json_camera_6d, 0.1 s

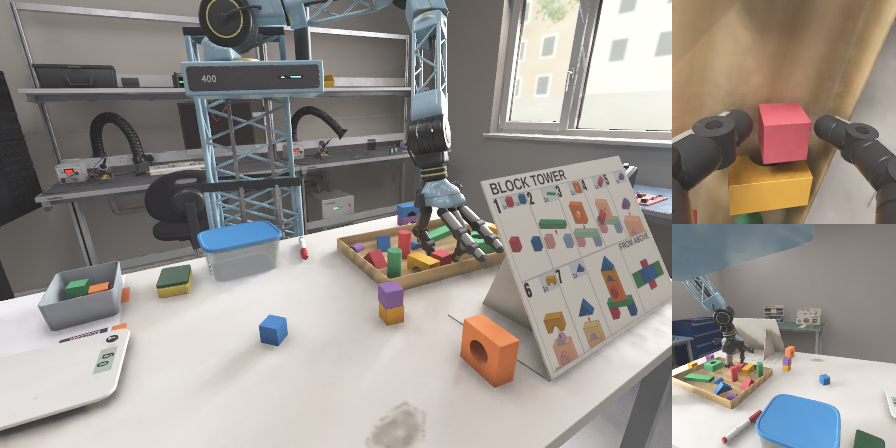R 261 67 812, 16 98 14, 56 3 -83, 46, tips 0 -35 176, 30 125 156, 0 34 178, -30 121 160. Camera 376, -4 -95 -32
{"arm": {"position": [0.261, 0.067, 0.812], "rotation": [0.812, -0.212, 0.543, 0.561, 0.028, -0.827], "gripper": 0.046, "thumb": [0.000, -0.035, 0.176], "index": [0.030, 0.125, 0.156], "middle": [0.000, 0.034, 0.178], "ring": [-0.030, 0.121, 0.160]}}

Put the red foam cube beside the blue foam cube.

{"arm": {"position": [0.261, 0.071, 0.812], "rotation": [0.812, -0.214, 0.543, 0.560, 0.026, -0.828], "gripper": 0.036, "thumb": [0.000, -0.031, 0.176], "index": [0.030, 0.125, 0.156], "middle": [0.000, 0.029, 0.178], "ring": [-0.030, 0.125, 0.156]}}
